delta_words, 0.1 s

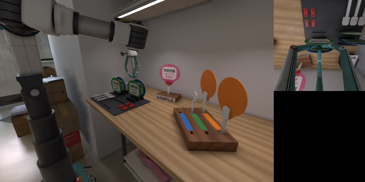R -35 189 943, 2 100 2, -17 -1 98, 20, tips 0 -17 199, 14 8 199, -14 8 199. Base. Camera 1209, -1 31 95, 100 4 0

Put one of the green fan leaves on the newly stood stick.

R left 1 down 6 near 2 tipaway 0 open 1t500500500i500500501m500500500
